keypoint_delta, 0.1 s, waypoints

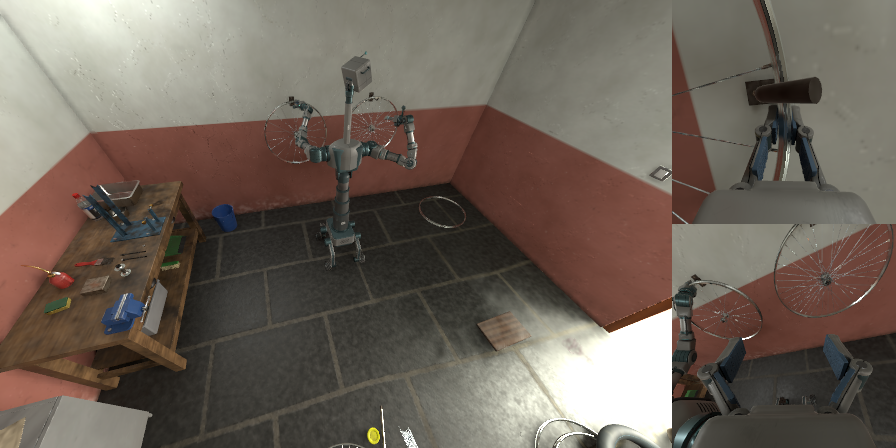R 475 730 1940, -40 34 85, 89 37 27, 96. L -357 748 2365, -59 -5 80, 13 -99 4, 13. Base. Camera 2141, 2 71 70, 100 -3 0

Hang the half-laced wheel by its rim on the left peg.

R501500499501501500501500500 L500502501499511499502486500 B500500500
